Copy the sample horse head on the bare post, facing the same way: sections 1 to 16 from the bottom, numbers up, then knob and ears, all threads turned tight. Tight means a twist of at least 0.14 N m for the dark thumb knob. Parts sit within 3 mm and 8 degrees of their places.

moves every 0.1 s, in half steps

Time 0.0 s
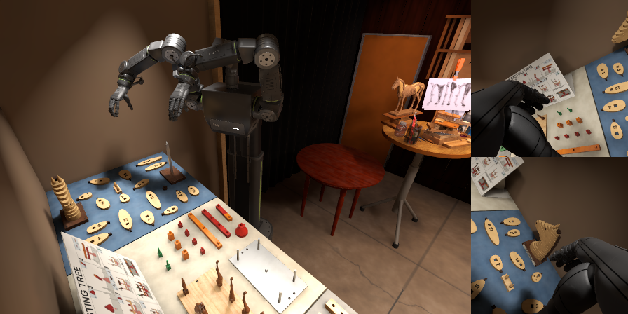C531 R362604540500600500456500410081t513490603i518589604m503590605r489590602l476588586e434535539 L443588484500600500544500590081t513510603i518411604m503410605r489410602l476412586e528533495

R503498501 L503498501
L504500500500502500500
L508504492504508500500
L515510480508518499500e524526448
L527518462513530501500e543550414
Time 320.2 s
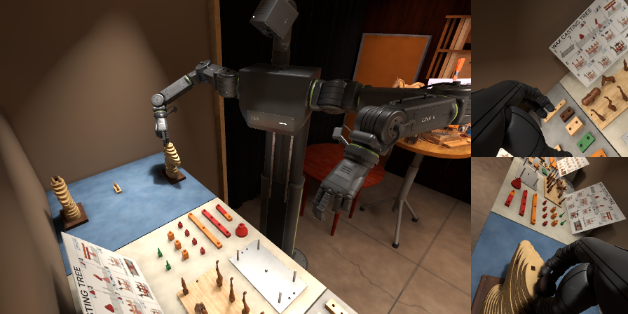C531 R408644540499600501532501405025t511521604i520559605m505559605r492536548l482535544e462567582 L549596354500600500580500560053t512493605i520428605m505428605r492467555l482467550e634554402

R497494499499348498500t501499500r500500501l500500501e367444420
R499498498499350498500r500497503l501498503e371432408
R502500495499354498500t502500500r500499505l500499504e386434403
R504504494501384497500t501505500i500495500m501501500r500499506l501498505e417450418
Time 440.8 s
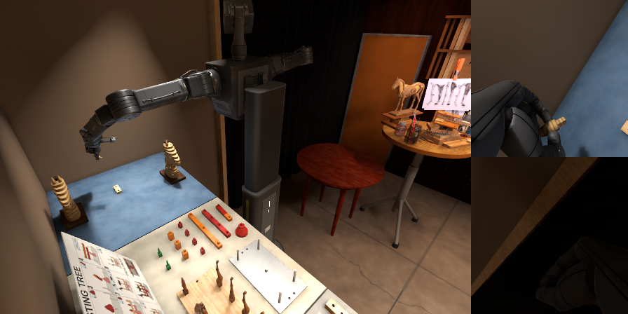C531 R513618672499600500417499556000t513532604i514547605m505536562r492534555l482533550e597557627 L331651507482598490548500412004t515474591i515452592m505463557r492465551l482466546e402570458

hold
hold
hold
hold
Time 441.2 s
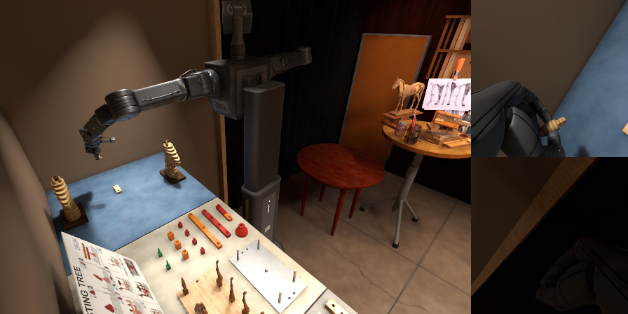C531 R513618673500600500417500556000t513532604i514547605m505536562r492534555l482533550e598557627 L330651508482598490548500412004t515474591i515452592m505463557r492465551l482466546e402570458

hold
hold
hold
L503530497
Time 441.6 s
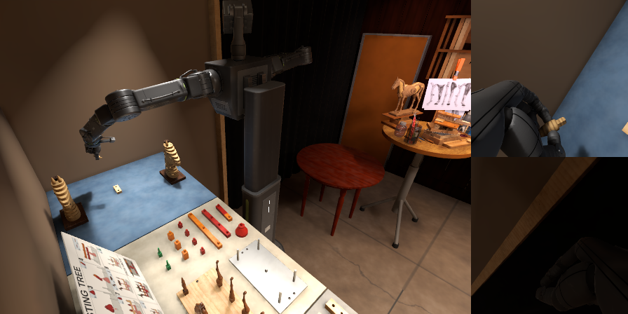C531 R513618673500600500417500556000t513532604i514547605m505536562r492534555l482533550e597557628 L330651508482598490548500412004t515474591i515452592m505463557r492465551l482466546e402570459

L508564492
L510608489
L510632489
L507630491500498500500
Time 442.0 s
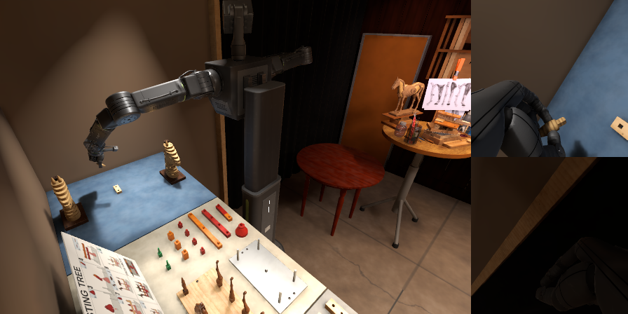C531 R513618673499600500417500556000t513532604i514547605m505536562r492534555l482533550e597557627 L331665507483598490548500412004t515474591i515452592m505463557r492465551l482466546e399575464

L505610491
L506572493t501496498
Lt501495498
Li500504499m500500499r500499499l500500499
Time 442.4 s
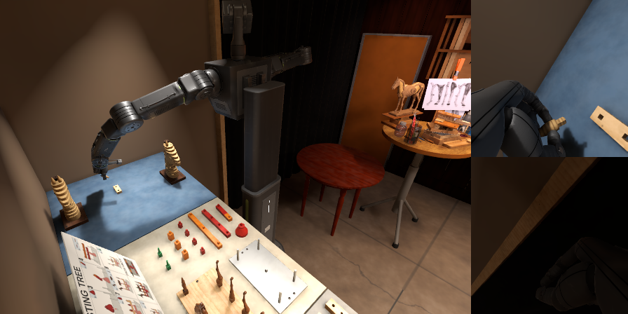C531 R513618673500600500417500556000t513532604i514547605m505536562r492534555l482533550e597557627 L331679506483598490548500412004t515474590i515452592m505463557r492465551l482466546e398585469

L504502498t501497499i501503499
hold
Lm500500501l500500501
Lr500501501
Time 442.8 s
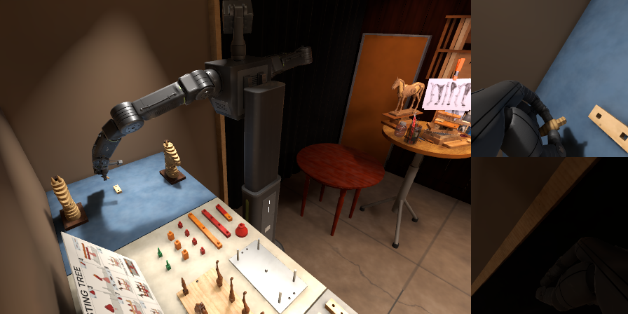C531 R513618673500600500417500556000t513532604i514547605m505536562r492534555l482533550e597557627 L332680506483598490548500413004t515474590i516451592m505463556r492465550l482466545e398585469

hold
hold
Le508510492
Le514520487
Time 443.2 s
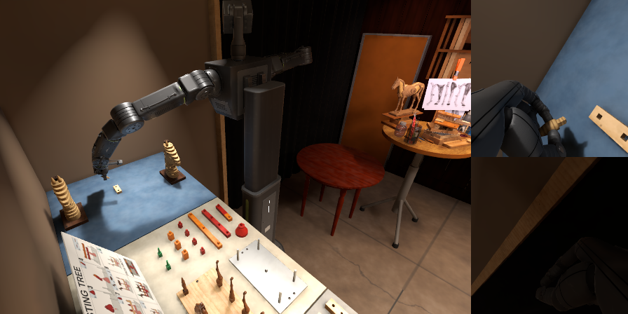C531 R513618673500600500417500556000t513532604i514547605m505536562r492534555l482533550e597557627 L332680506483598490548500412004t515474590i516451592m505463557r492466551l482466546e398586468

hold
Le515522489
Le517524488
Le519528488
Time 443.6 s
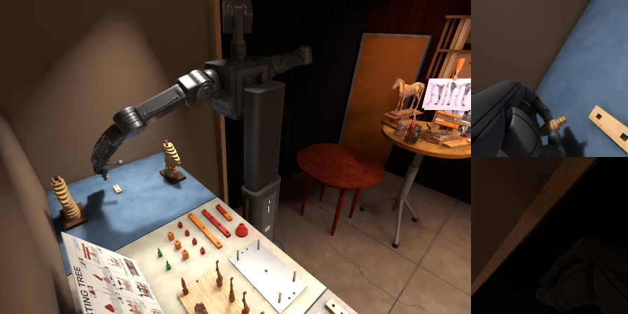C531 R513618673500600500417500556000t513532604i514547605m505536562r492534555l482533550e597557627 L332680506483598490548500412004t515474590i516451592m505463557r492466551l482466546e401589466

Le519530489
Le521532489
Le524536490
Le527540491
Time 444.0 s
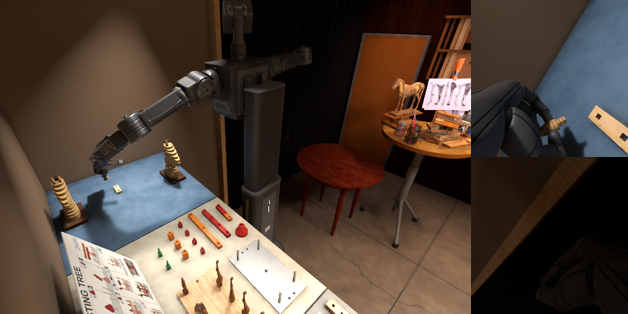C531 R513618673500600500417500556000t513532604i514547605m505536562r492534555l482533550e597557627 L332680506483598490548500412004t515474590i516451592m505463557r492466551l482466546e404594465

Le530546494
L504502498495500504500e529544496
L508508503480500513500e519522494
L516516511465500524500e508504494
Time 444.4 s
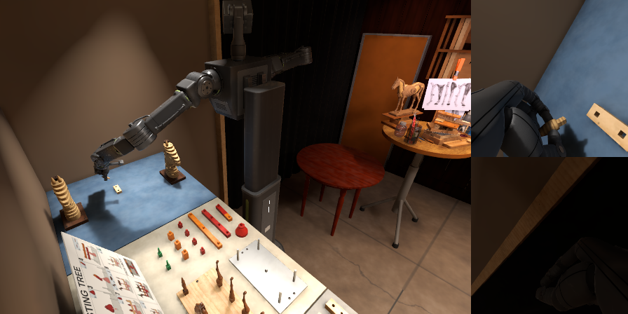C531 R513618673500600500417500556000t513532604i514547605m505536562r492534555l482533550e597557627 L332680506480597485548496412004t515474590i516451592m505463557r492466551l482466546e408601464

L519520520453504533500e509512501
L523522527449508539500
L520524526446510541500
L517526523448510540500i500505498
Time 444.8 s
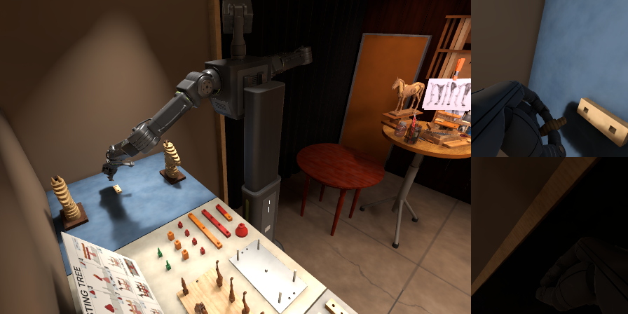C531 R513618673500600500417500556000t513532604i514547605m505536562r492534555l482533550e597557628 L335684509461583460547481414004t515474590i516451592m505463557r492466551l482466546e411605464

L514530518454510535500i500505497
L510542513469508524500t500496499m500500499r499499499l501500499
L507546506482504514500i501505497
L503536501t500495498m500499498r500499498l500500498
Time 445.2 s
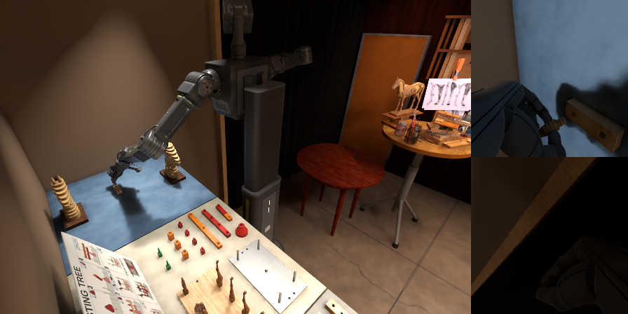C531 R513618673500600500417500556000t513532604i514547605m505536562r492534555l482533550e597557627 L336691511449569449547472416004t515474591i515452592m505463556r491465550l482466545e416615470

hold
L502506499t501496499i501504499
Lt500497499i500503498m500500501
Lr500501501l501500501
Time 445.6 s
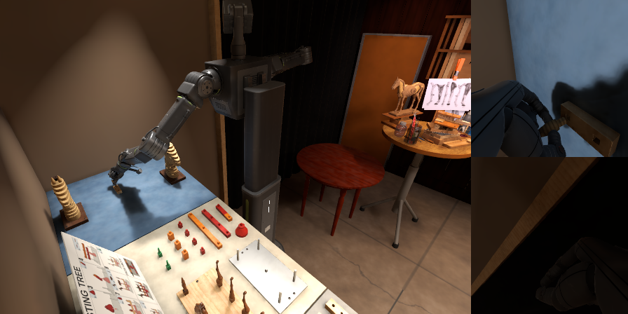C531 R513618673500600500417500556000t513532604i514547605m505536562r492534555l482533550e597557627 L336692511449569448547472416004t515474591i515452592m505462555r492465549l482466544e416617472

Lm500501502r500501502
L501500497l500500502
L499504498
hold
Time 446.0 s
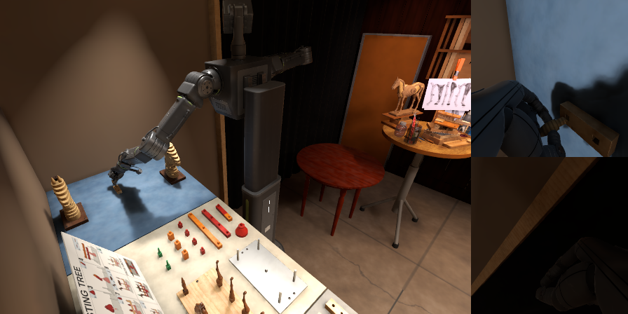C531 R513618673500600500417500556000t513532604i514547605m505536562r492534555l482533550e597557627 L336692511449569448547472416004t515474591i515452592m505463557r492465551l482466546e416617472

L500506500
L502504499
L502506499
hold
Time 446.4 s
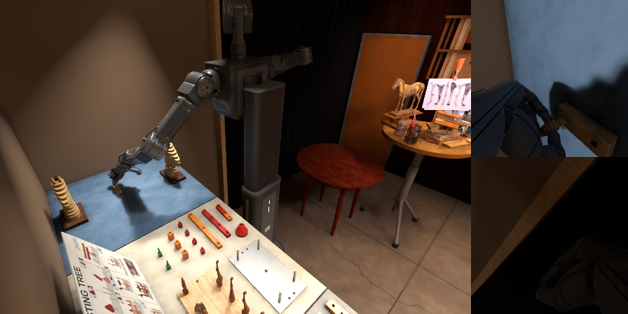C531 R513618673499600500417500556000t513532604i514547605m505536562r492534555l482533550e597557627 L336693511449569448547472416004t515474591i515452592m505463557r492465551l482466546e417618472

L499502498
L497502499
L496502500
L494500501
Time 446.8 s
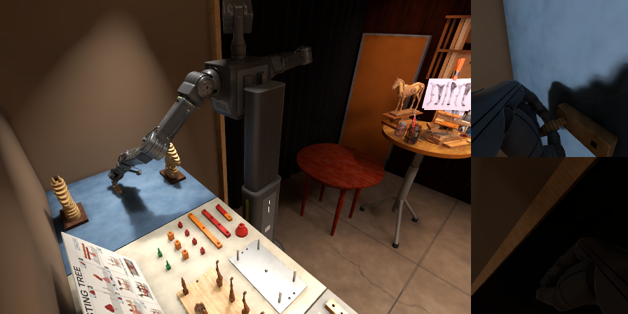C531 R513618673500600500417500556000t513532604i514547605m505536562r492534555l482533550e597557627 L335694511449569448547472416004t515474590i515452592m505463557r492465551l482466546e416618473

L494500501
L497498499501500508500
L501500497501500517500
L506500498502500525500
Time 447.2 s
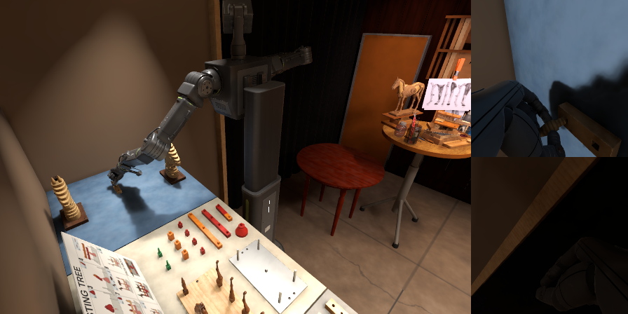C531 R513618673500600500417500556000t513532604i514547605m505536562r492534555l482533550e597557627 L335694511445566449548474416004t515474590i515452592m505463557r492465551l482466546e417619474

L507498497502500530500
L508498499503500532500
L508498499503500533500i501504499
L507500497505500531500t501496499
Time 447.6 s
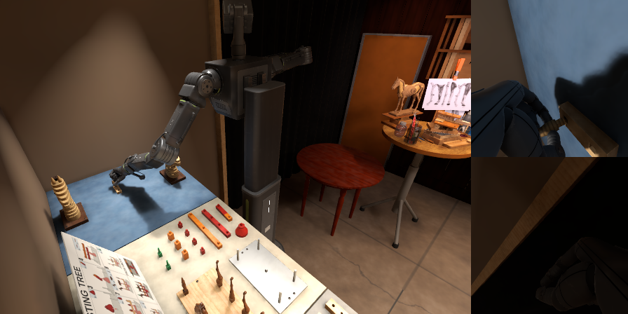C531 R513618673500600500417500556000t513532604i514547605m505536562r492534555l482533550e597557627 L335693511435557450552484416004t514474590i515452592m505463557r492465551l482466546e425625474

L509502496507500525500i501505498m500500499r500500499l501500499
L507502495506500519500t501495498r500499499
L505500496m500499498r500499498l500500498
Lt501496499i501504498
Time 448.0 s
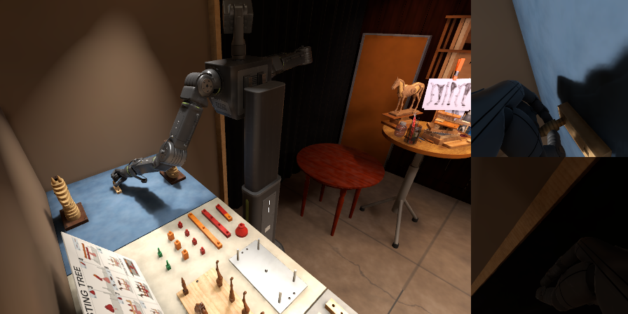C531 R513618673499600500417500556000t513532604i514547605m505536562r492534555l482533550e597557628 L336693511430552451553492415004t515474590i515452592m505463555r492465549l482466545e432630477

Lt500497499i500503498m500499500r499500500l500499500
Lm500500501l500500501
Lm500501502r500501502
Lt501497499
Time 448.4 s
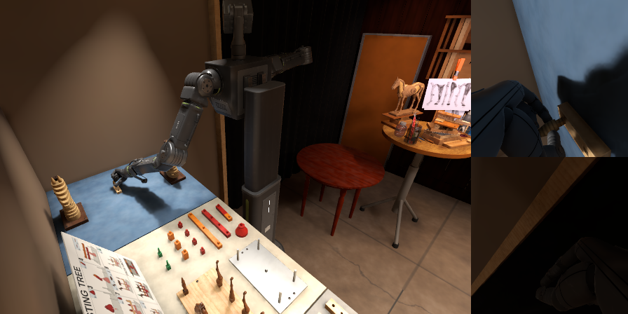C531 R513618673500600500417500556000t513532604i514547605m505536562r492534555l482533550e597557628 L336693511429551451553492415004t515474591i515452592m505463556r491465550l482466545e432630477

L502500499
L502502499
hold
L501502497
